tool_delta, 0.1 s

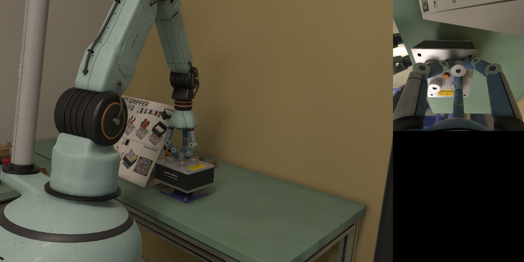R -34 348 1222, 0 100 1, 95 0 30, 23, tips 0 -18 146, 15 9 146, -20 11 146. Base. Camera 472, 1 22 98, 100 -5 0

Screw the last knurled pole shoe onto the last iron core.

R499501500500500499485t501509496i487495494m512492494 B500500500
